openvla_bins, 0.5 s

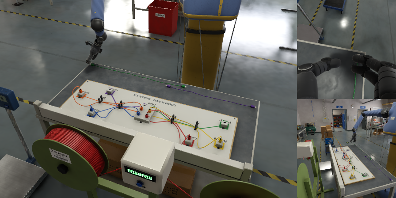R -456 -306 2056, -46 54 70, 27 -67 69, 27, tips 0 -26 158, 15 24 160, -15 24 160. Base. Camera 1184, 0 -76 -64

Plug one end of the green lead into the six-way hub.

127 132 184 148 106 119 45 128 128 128 128 128 128 128 128 128 128 128 128
